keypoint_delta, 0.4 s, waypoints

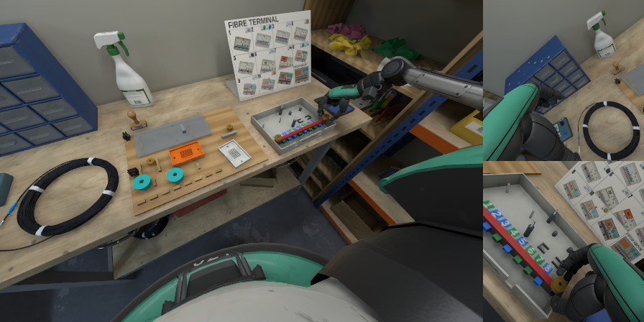R 344 408 510, 0 100 0, -70 0 72, 31, tips 14 24 124, 24 70 125, 6 70 126, -10 40 66, -21 39 59. L -462 63 133, 1 100 0, 45 0 -89, 96, tips 15 12 123, 21 -106 124, 4 -106 125, -13 -107 122, -28 -104 102. Base. Head -18 52. Camera 1364, 1 82 57, 100 -2 0

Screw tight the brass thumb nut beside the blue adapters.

R502501502520500537480500464t500500500i500500500m500500500r500500500l500500500 L500500500
